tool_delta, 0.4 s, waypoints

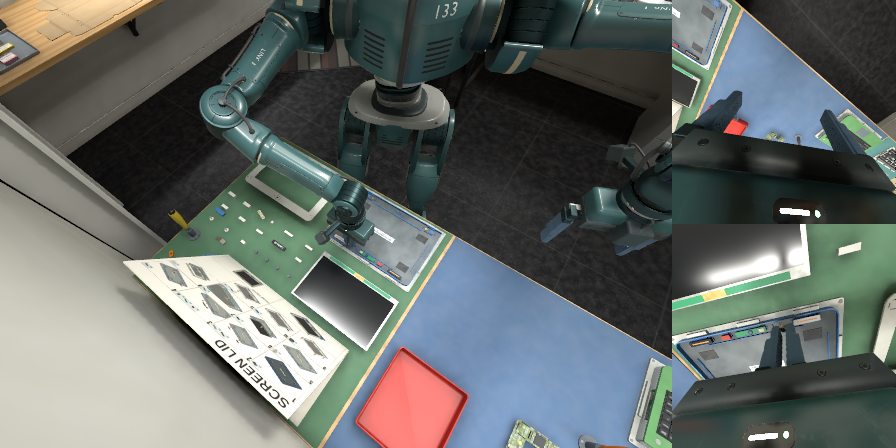R 6 759 355, 0 100 0, -80 0 60, 7. L 411 510 230, 1 100 0, 97 -1 -23, 110. Base. Camera 802, -4 88 47, 100 4 0

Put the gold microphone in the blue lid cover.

R497488513500500500493 L500500500
